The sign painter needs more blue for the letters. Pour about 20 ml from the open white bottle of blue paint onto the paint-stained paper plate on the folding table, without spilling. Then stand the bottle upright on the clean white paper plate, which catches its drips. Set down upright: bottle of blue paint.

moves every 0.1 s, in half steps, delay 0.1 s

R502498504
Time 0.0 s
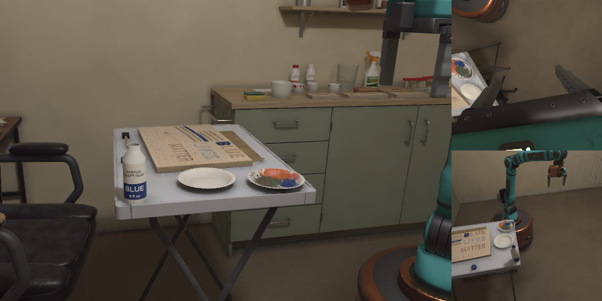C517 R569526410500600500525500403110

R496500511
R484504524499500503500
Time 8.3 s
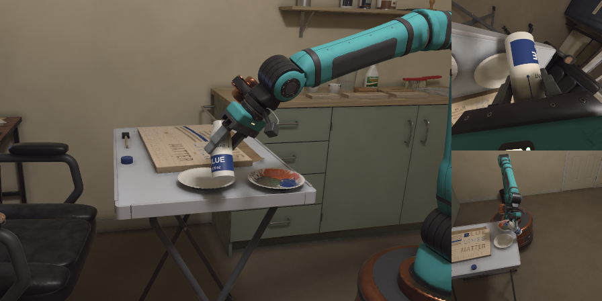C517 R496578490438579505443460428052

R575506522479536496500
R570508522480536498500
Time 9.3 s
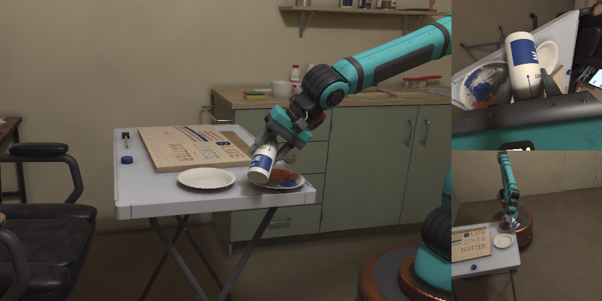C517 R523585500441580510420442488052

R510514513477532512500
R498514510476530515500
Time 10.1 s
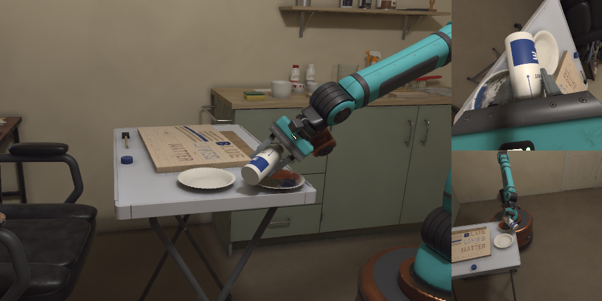C517 R523590502430571503432432527052

hold
hold
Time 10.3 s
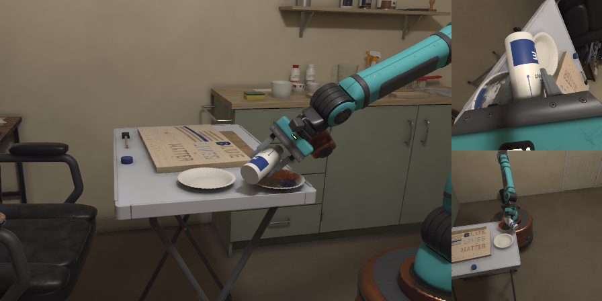C517 R523590502429570502433431529052

hold
hold
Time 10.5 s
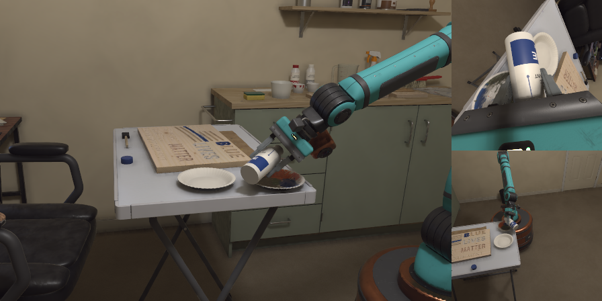C517 R523590502429570502433431529052

R503498501498500501500
hold
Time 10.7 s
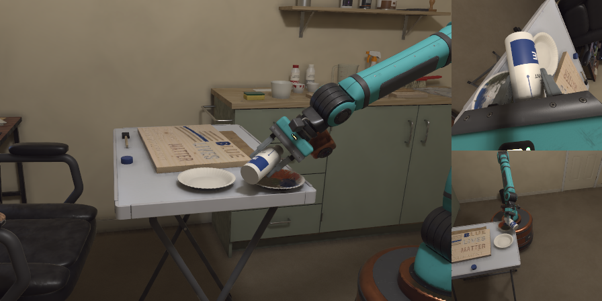C517 R523590502429570502433431529052

hold
hold
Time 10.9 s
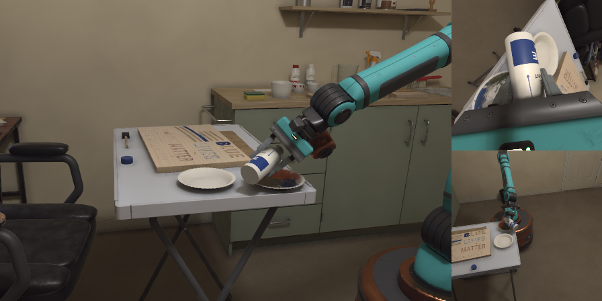C517 R523590502428570501433431529052

R502496499
hold
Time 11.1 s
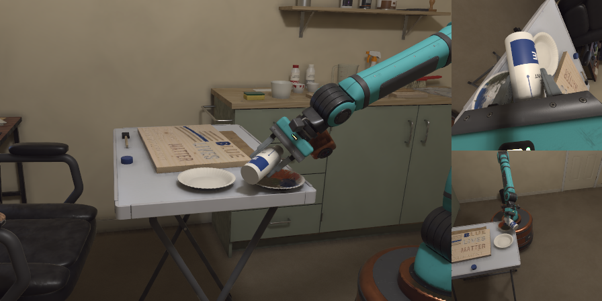C517 R523590502428570501433431529052

hold
hold
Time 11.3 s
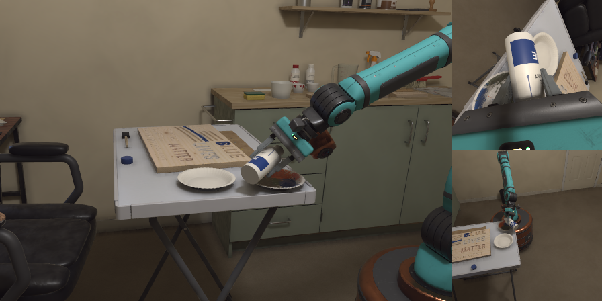C517 R523590502428570501433431529052

hold
hold
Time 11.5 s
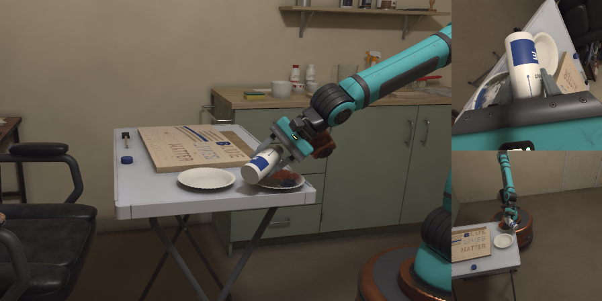C517 R523590502428570501433431529052

hold
hold
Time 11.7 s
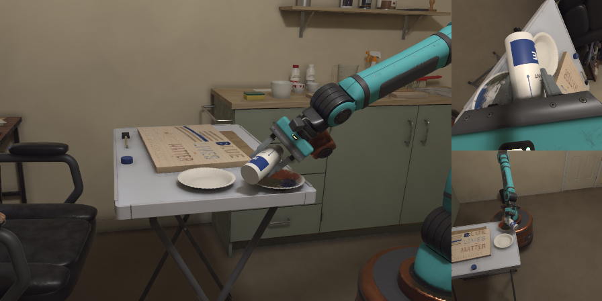C517 R523590502428570501433431529052

R502496499493500505500
R502494499487500510500
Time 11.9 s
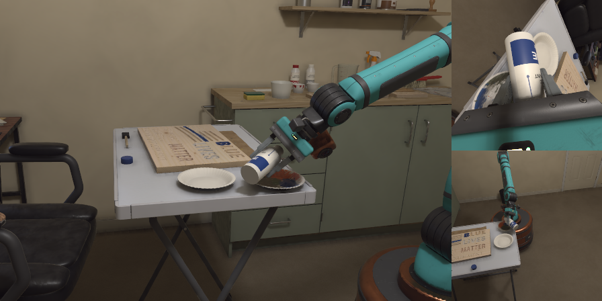C517 R523590502428570501433431529052

R502494499486500513500
R502494499486500513500
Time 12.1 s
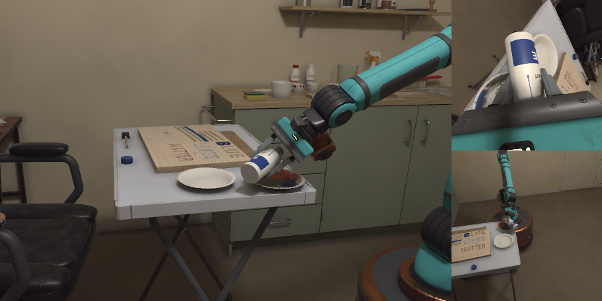C517 R523590502426567498436430532052

R500496500489500509500
R500496500490500507500
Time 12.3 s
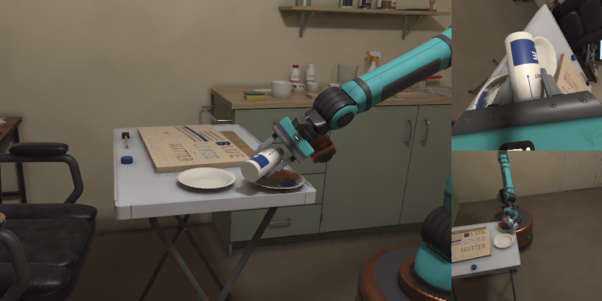C517 R523590502424564495439430535052

hold
R503496501
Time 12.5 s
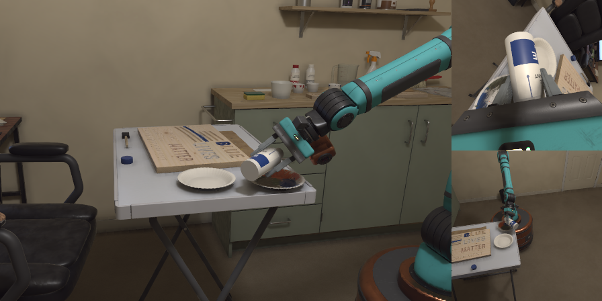C517 R522590502422563493440430538052

hold
hold
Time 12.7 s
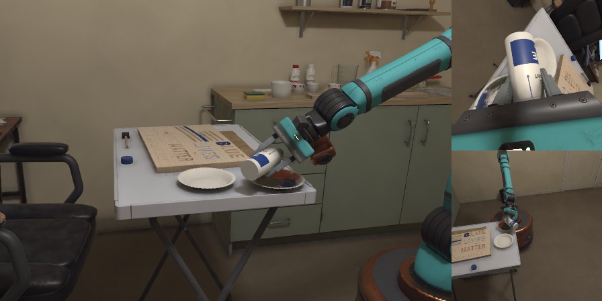C517 R523590502422563493440430538052

hold
hold
